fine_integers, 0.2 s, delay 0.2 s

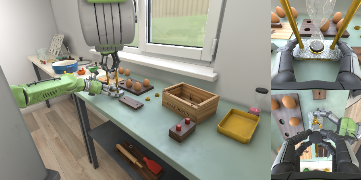R 541 30 148, 0 0 -100, -84 55 0, 20, tips 19 -18 147, 18 18 146, -18 18 146, -18 -19 146. L 533 40 30, 77 -48 -42, -52 -85 0, 102, tips 18 63 149, 18 -55 151, -18 -72 146, -18 79 144. Base. Camera -190 -322 390, 87 25 -43, 26 -96 -4
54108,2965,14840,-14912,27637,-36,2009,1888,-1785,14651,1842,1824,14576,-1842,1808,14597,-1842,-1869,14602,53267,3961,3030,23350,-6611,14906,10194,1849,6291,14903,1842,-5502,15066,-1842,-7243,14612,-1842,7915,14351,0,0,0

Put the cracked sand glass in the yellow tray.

53997,3016,18942,-14922,27638,-29,1992,1792,-1794,14633,1842,1871,14546,-1842,1644,14524,-1842,-1822,14567,53285,3951,3040,23338,-6596,14911,8732,1849,6098,14904,1842,-4002,15166,-1842,-4845,15112,-1842,4917,15151,-1,6,-1
